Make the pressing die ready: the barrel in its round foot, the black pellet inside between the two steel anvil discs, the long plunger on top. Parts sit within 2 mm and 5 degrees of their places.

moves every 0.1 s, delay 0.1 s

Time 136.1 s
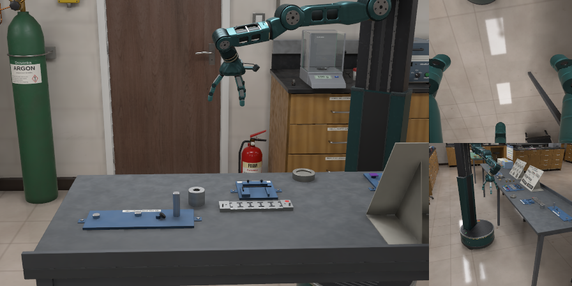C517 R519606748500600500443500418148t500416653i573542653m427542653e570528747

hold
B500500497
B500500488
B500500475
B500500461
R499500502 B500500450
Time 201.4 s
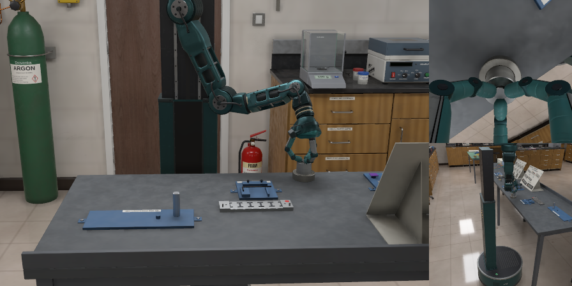C517 R577643667500600500465500594014t500485636i513508637m486508636e509597703

Rt500497500i503502500m497502500
Rt500496500i504502500m496502500
Rt500494500i506503500m494503500
Rt500494500i506503500
Rt500495500i503502500
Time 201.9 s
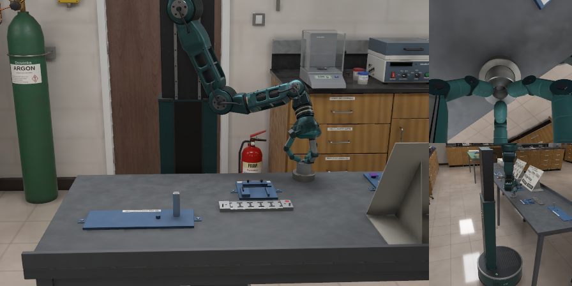C517 R577643667500600500465500594025t500479636i518510636m482510636e509598703

Rm499500501
Rt500499501i499500501
Rt500502501
Rt500504499i498499499m502499499
Rt500506498i495497497m505497497
hold
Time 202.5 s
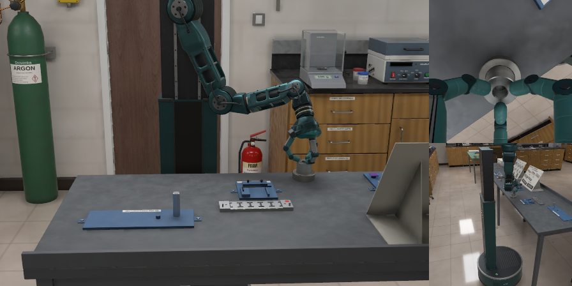C517 R577643667500600500465500594027t500478636i519511636m481511636e509598703

Rt500499501i501501501m499501501
R499498500t500494501i505503502m495503502
R497490498t500492501i507504502m493504502
R493482494
R482483485500504500500
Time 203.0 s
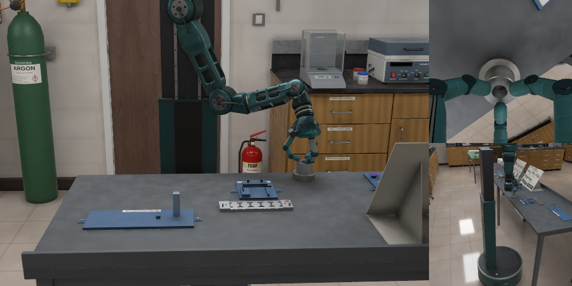C517 R577640666500600500465500594033t500475636i521512636m479512636e509598702

R471488477501508500500
R463492471501511500500
R460494468500512500500
R459496468499512500500
R458497467500512501500
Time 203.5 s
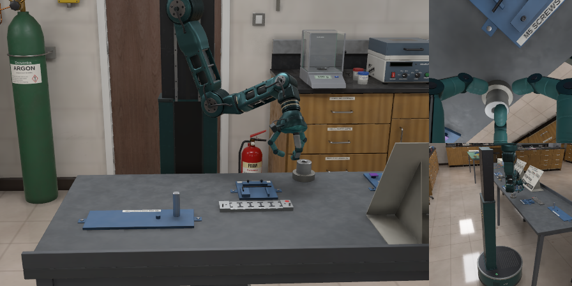C517 R562635655501600500479500598036t500473636i523513636m477513636e502600700

R459497467500512501500
R459497467500512501500
R459497468499512501500
R459497467499513500500
R459498467500512500500
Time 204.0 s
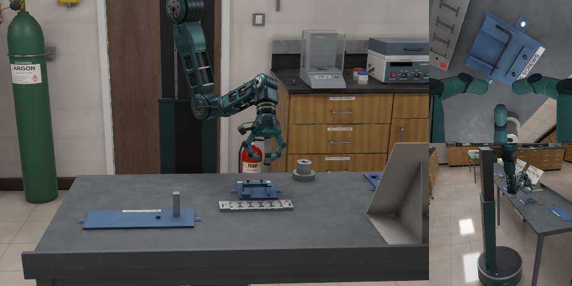C517 R539633637500600500501500600036t500473636i523513636m477513636e494601696

R458497467500512501500
R458497467499512501500
R459497468499512501500
R459497467500512501500
R459497467500512500500
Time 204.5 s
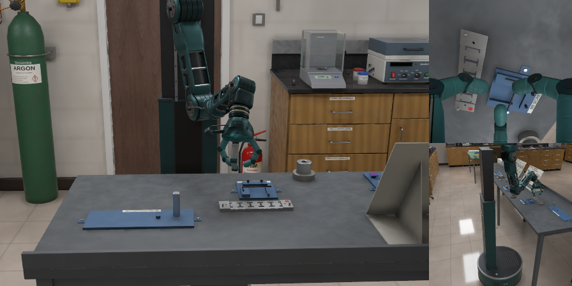C517 R515632619500600500526499597036t500473636i523513636m477513636e489600687

R459497467499512500500
R459497468499512501500
R459497468500512501500
R459497467500512500500
R461498469499512500500
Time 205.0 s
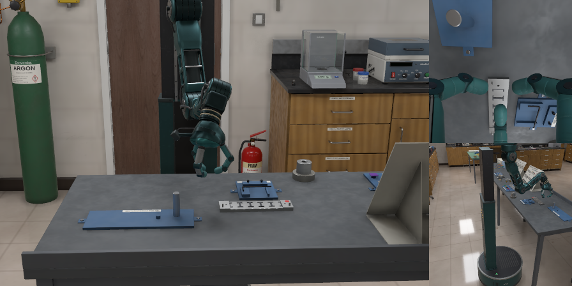C517 R494630603500600501545499590036t500473636i523513636m477513636e486597678

R464498472499512501500
R470499477499512501500
R477500481499512501500
R485503488499512501500
R492505493500511500500
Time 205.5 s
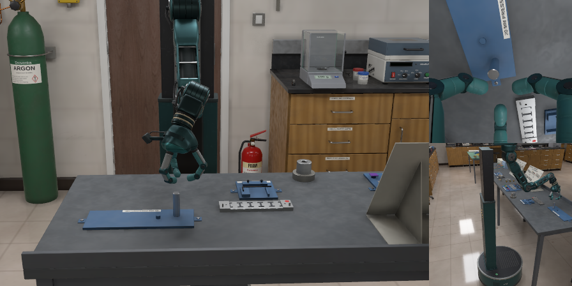C517 R477630589500600500563500577036t500473636i523513636m477513636e481591666

R497504498500507500500
R500502500
hold
R500500500
hold
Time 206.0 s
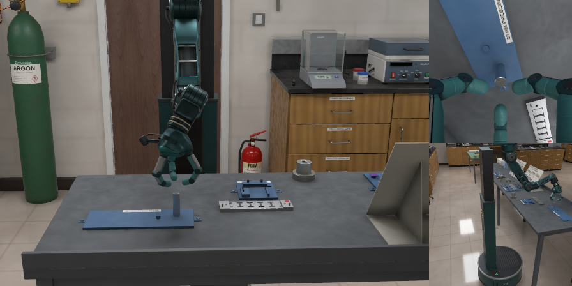C517 R475632588500600500571500570036t500473636i523513636m477513636e481589664

hold
R500507500
R501516500
R501524501
R500528501
R500527501
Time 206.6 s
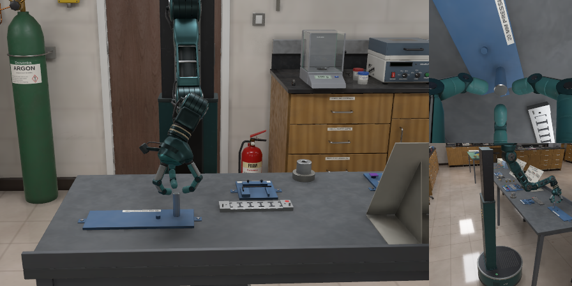C517 R475639588500600500571500570036t500473636i523513636m477513636e481590665

R500523500
R500516500
R500509500
hold
R500501500
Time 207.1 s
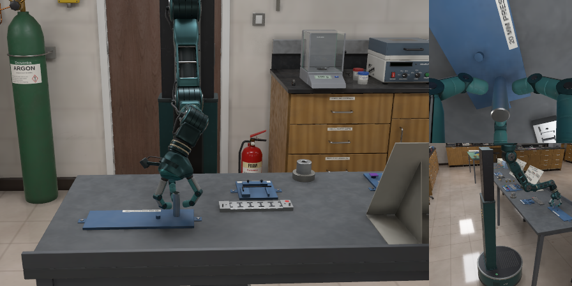C517 R475648588500600500571500570036t500473636i523513636m477513636e481591666

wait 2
Rt500503500i498499500m502499500
Rt500506500i496498500m504498500
Ri496498500
Rt500504500i496498500m504498500
Rt500503500i496498500m504498500
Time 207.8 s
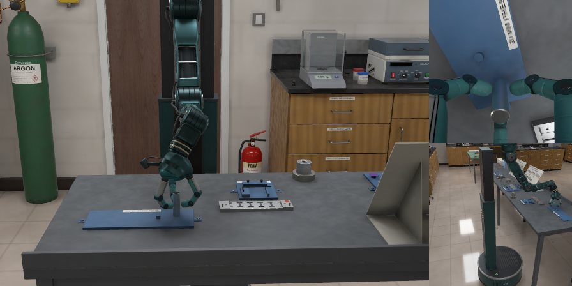C517 R475648588500600500571500570028t500478636i519511636m481511636e481591666

Rt500503500i496498500m504498500
Rt500503500i496498500m504498500
Rt500503500i496497500m504498500
Rt500504500i496497500m504498500
Rt500501500i499500500m500500499
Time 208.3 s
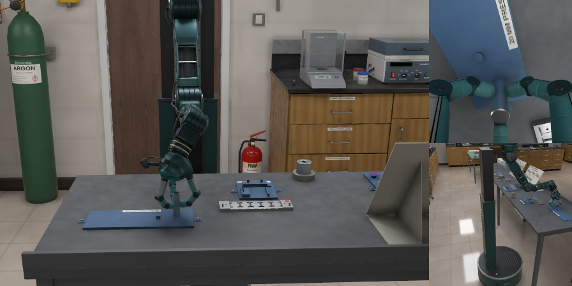C517 R475648588500600500571500570017t500483637i514508637m485508637e481591666

Rt500501498i496498497m504498497
Rt500504496i492496494m508495494
Rt500507495i490494492m511494492
Rm510494493
hold
hold
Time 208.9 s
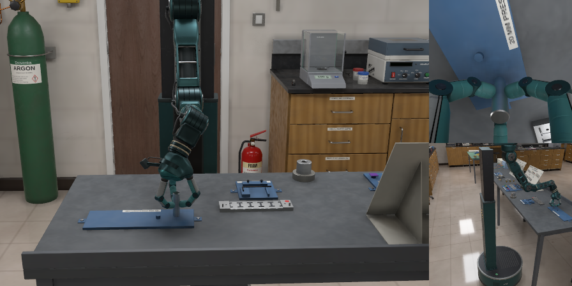C517 R475648588500600500571500570015t500484635i513507636m486508636e481591666

hold
hold
R500498499
hold
R500499500
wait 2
R500490500
R501481501
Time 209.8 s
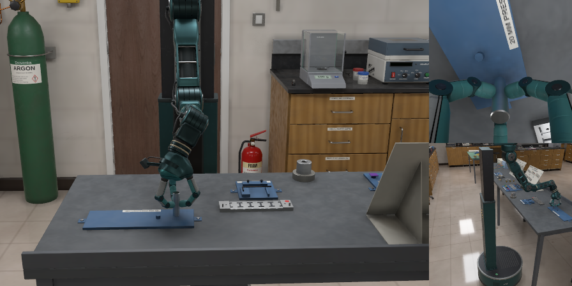C517 R475647588500600500571500570015t500484635i513507636m486508636e481591666

R509474507500496500500
R518474515500491500500
R529479523500489500500
R537485530500488500500
R541491533501488500500
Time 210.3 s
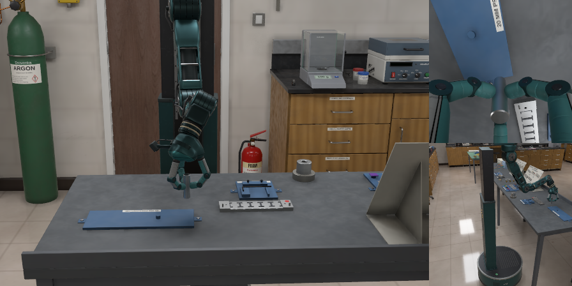C517 R486635596500600499560501580015t500484635i513507636m486508636e484595673

R543494534501488500500
R543496534501488500500
R543496533501488500500
R543496533501488499500
R543496534500488499500
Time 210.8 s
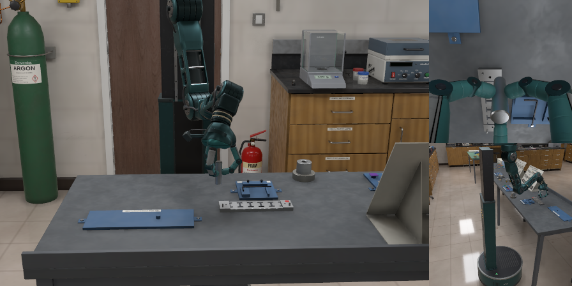C517 R509633614500600500541500591015t500484635i513507636m486508636e489599685

R542496534500488500500
R542496534501488500500
R542496533501488499500
R542496533501488499500
R543496533501488500500
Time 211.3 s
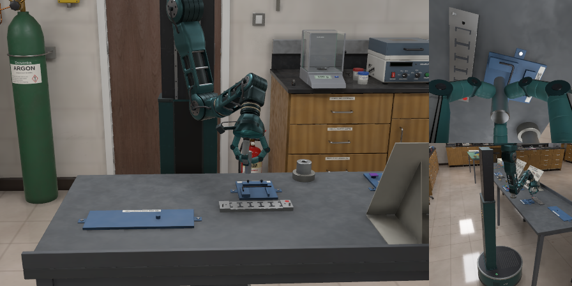C517 R532631632500600500520500598015t500484635i513507636m486508636e494601693

R543496533500488500500
R542496533500488499500
R542495534501488499500
R542495534501488500500
R542496533500488500500
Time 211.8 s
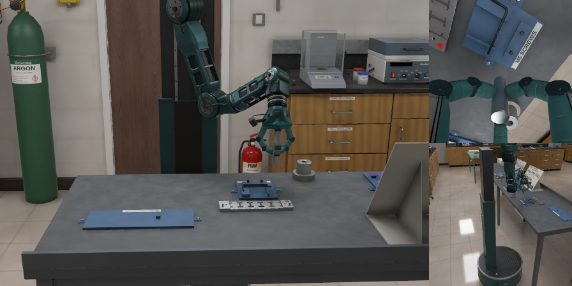C517 R555629649499600500497500600015t500484635i513507636m486508636e503599697

R542496532500488499500
R540496531501488499500
R534497527501488499500
R527499522500488499500
R518502515500488500500
